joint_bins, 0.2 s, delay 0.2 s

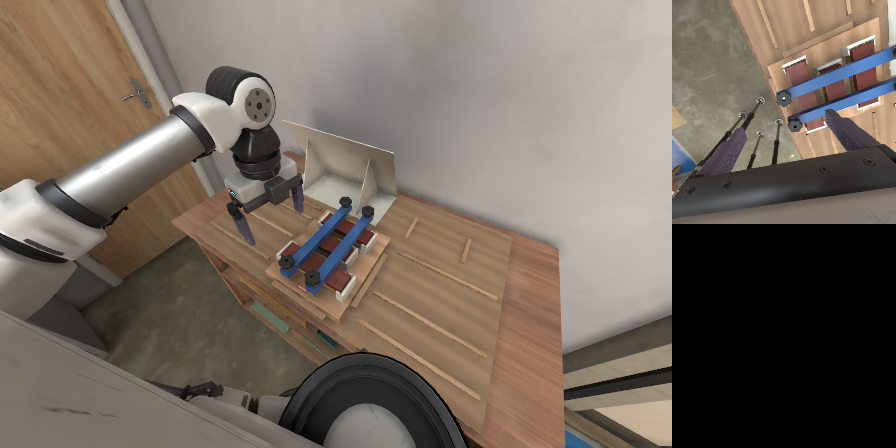R joints -107 107 64 121 61 102 93, 505 240 271, 0 0 -100, 91 -40 0, 110. Torso joints 619. Base. Camera 246 26 591, 66 22 -72, 32 -95 0

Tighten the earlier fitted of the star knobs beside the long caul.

done
